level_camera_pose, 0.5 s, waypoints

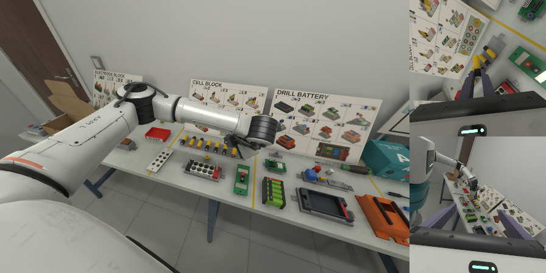R 426 176 -34, -58 21 79, 74 -26 62, 128. L 99 380 424, -12 73 68, 39 66 -64, 20. Base. Head 27 40. Camera 515, 0 64 77, 100 0 0
R606544241442521579574474562128 L525595356488573568539566436020 B500500500 E500500

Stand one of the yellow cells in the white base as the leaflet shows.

L502590351462566565473559424000 E499500
